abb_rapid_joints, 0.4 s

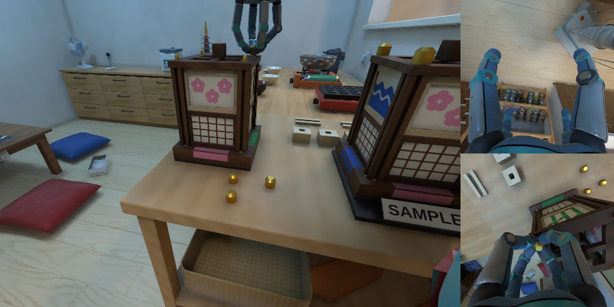R joints 83 82 -71 98 102 -91 -25, 466 -402 206, 0 0 -100, 52 85 1, 10, tips 0 -9 119, 12 0 120, 0 15 121, -11 0 120. L joints 111 102 -81 115 -62 103 -51, 339 407 332, 0 0 -100, 0 -100 0, 126, tips 0 73 123, 73 0 123, 0 -73 123, -73 0 123. Torso joints 392. Base. Head -41 30. Camera 146 -59 229, 66 -57 -50, -65 -76 0
T_ROB_R: MoveAbsJ [82.8,82.3,-71.3,97.6,101.8,-90.7,-24.9], vmax, fine, tool0;
T_ROB_R: g_MoveTo 10.4;
T_ROB_R: Set_thumb [0.0,-9.0,119.3];
T_ROB_R: Set_index [12.1,0.0,120.0];
T_ROB_R: Set_middle [0.0,14.8,121.4];
T_ROB_R: Set_ring [-11.2,0.0,120.1];
T_ROB_L: MoveAbsJ [110.8,102.0,-81.3,115.4,-61.6,103.2,-51.0], vmax, fine, tool0;
T_ROB_L: g_MoveTo 126.1;
T_ROB_L: Set_thumb [0.0,72.7,123.1];
T_ROB_L: Set_index [72.8,0.0,123.1];
T_ROB_L: Set_middle [0.0,-72.8,123.1];
T_ROB_L: Set_ring [-72.8,0.0,123.1];
Set_torso [392.4];
Set_base [0.0,0.0,0.0];
Set_head [-40.7,29.9];

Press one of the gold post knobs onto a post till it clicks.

T_ROB_R: MoveAbsJ [83.7,82.3,-70.6,97.0,102.4,-92.2,-25.1], vmax, fine, tool0;
T_ROB_R: g_MoveTo 0.0;
T_ROB_R: Set_thumb [0.0,16.0,98.2];
T_ROB_R: Set_index [-25.9,2.0,81.0];
T_ROB_R: Set_middle [0.0,-27.1,73.6];
T_ROB_R: Set_ring [26.8,2.0,81.1];
